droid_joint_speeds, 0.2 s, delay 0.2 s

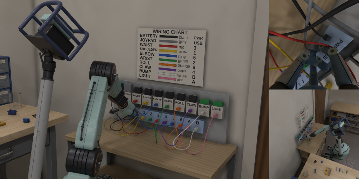R joints -22 11 102 -65 22 76, 619 164 72, 72 -1 -69, 69 -1 72, 16, tips 0 28 100, 10 2 145, -9 1 146. Torso joints 48. Base. Camera -941 -800 652, 83 51 -22, 53 -85 1

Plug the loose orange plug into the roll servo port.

[-0.05, -0.14, 0.24, -0.26, 0.01, 0.30, 0.77, 0.000, 0.000, 0.000, 0.000, 0.000, 0.000, 0.000, 0.000, 0.000, 0.000, 0.000, 0.000, 0.00]
